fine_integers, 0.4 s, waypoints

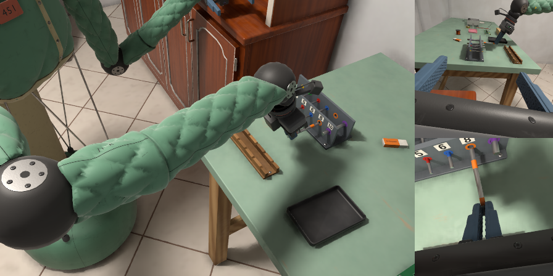R 842 63 857, 26 31 -92, 77 -64 0, 6. L 552 456 952, 72 -69 -7, -69 -71 -12, 110. Camera 878 -601 1526, -25 63 -74, 93 37 0
84214,6276,85671,-26378,-12412,-5550,631,55215,45584,95159,18359,-8677,17942,11000

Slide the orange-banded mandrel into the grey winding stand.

84475,6626,85595,-26379,-12407,-5551,0,55220,45599,95147,18357,-8686,17951,11000
